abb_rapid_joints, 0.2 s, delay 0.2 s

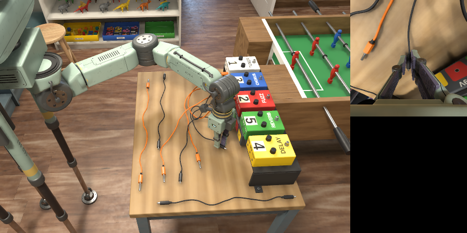R joints -32 94 85 88 -94 -92 -11, 787 -126 30, 3 -4 -100, 71 70 0, 11. Torso joints 610. Base. Camera 583 -745 843, 5 68 -73, 100 -8 0
MoveAbsJ [-32.2,94.5,84.8,87.8,-93.9,-92.3,-10.8], vmax, fine, tool0;
g_MoveTo 10.6;
Set_torso [610.3];
Set_base [0.0,0.0,0.0];

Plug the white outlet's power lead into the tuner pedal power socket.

MoveAbsJ [-32.0,102.8,79.3,83.2,-100.8,-98.7,-17.8], vmax, fine, tool0;
g_MoveTo 0.0;
Set_base [0.2,0.0,0.0];
